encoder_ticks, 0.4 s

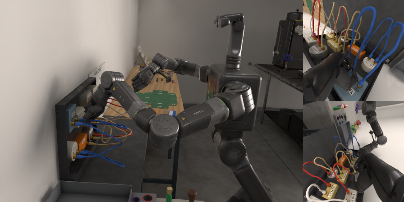R joints 85 61 -71 129 72 -51 -31, 443 -132 1141, 72 -1 -69, 1 100 0, 13, tips 17 27 106, 17 67 107, 7 44 74, -10 40 66, -22 39 59. L joints 71 29 -51 86 56 -83 -72, 616 171 1085, 68 36 -64, 1 86 50, 0, tips 19 -37 106, 19 -55 108, 6 -45 62, -10 -43 56, -22 -42 51. Torso joints 349. Base. Camera 321 1221 1513, 2 -96 -29, -100 -3 4
3017,2744,1237,3519,2871,1467,1697,13,17,27,106,17,67,107,7,44,74,-10,40,66,-22,39,59,2853,2380,1469,3023,2684,1105,1231,0,19,-37,106,19,-55,108,6,-45,62,-10,-43,56,-22,-42,51,349,0,0,2048

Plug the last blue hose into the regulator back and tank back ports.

3015,2740,1234,3510,2873,1469,1692,14,17,27,106,17,68,108,7,44,74,-10,40,65,-21,39,58,2869,2363,1470,2956,2677,1133,1192,0,22,-60,91,24,-34,93,6,-45,62,-11,-43,55,-21,-42,51,349,0,0,2048
